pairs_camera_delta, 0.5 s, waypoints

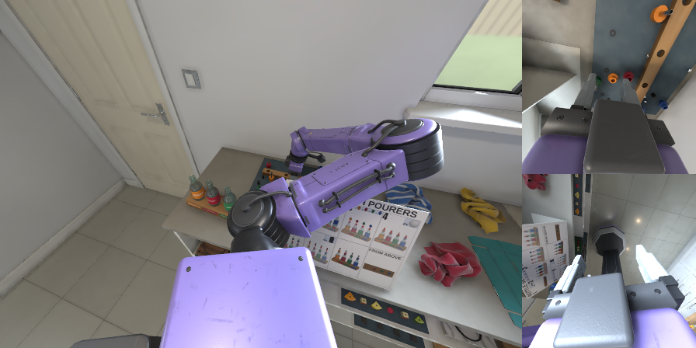R 438 271 113, 0 70 72, 9 71 -69, 94. L 144 24 765, -1 70 72, 32 -68 66, 46. Base. Head 85 46. Camera 703, 0 -70 -72

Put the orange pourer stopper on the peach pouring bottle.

R: position x=+0 y=+0 z=+0 | L: position x=+45 y=+40 z=+51 rotation rx=+0.0 ry=-0.3 rz=-1.1 | base forward=+0 left=+0 turn_left=+0.0 | head pan=-0.1 tilt=+0.0
